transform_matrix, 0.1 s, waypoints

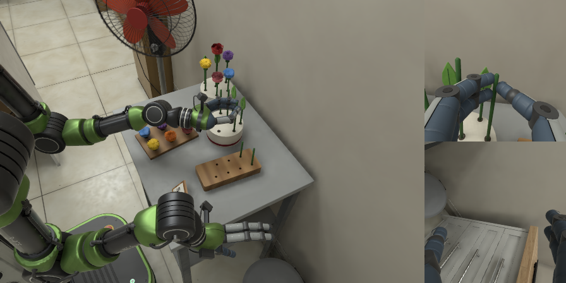R 447 -422 891, 76 -42 -49, 43 -24 87, 126, tips 0 -75 146, 12 74 147, -12 74 147. L 655 -76 955, 99 -10 -7, -9 -100 3, 2, tips 0 10 145, 12 -9 147, -12 -10 146. Base. Camera 213 -594 1606, 36 52 -77, 83 -55 2
right matrix: 0.483 0.431 0.762 0.447 0.876 -0.240 -0.419 -0.422 0.002 0.870 -0.493 0.891; gripper: 0.126; thumb: 0.000 -0.075 0.146; index: 0.012 0.074 0.147; middle: -0.012 0.074 0.147
left matrix: 0.073 -0.093 0.993 0.655 0.021 -0.995 -0.095 -0.076 0.997 0.028 -0.070 0.955; gripper: 0.002; thumb: 0.000 0.010 0.145; index: 0.012 -0.009 0.147; middle: -0.012 -0.010 0.146
base: 0.000 0.000 0.000

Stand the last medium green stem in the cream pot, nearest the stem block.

left matrix: 0.074 -0.088 0.993 0.655 0.016 -0.996 -0.090 -0.076 0.997 0.022 -0.072 0.932; gripper: 0.000; thumb: 0.000 0.002 0.142; index: 0.012 -0.002 0.144; middle: -0.012 -0.005 0.144
base: -0.001 0.000 0.000
